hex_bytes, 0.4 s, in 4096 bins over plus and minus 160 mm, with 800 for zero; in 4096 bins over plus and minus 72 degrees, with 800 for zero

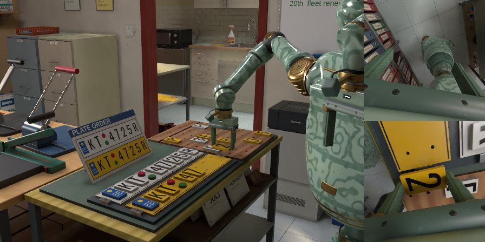R 162 553 1536, 0 100 -1, -84 0 55, 75. L 321 272 723, 0 100 0, -38 0 92, 110. Base. Camera 629, 0 28 96, 100 1 0

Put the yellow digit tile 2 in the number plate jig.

D3E83D8358027FC801684800800800800800800000800800800
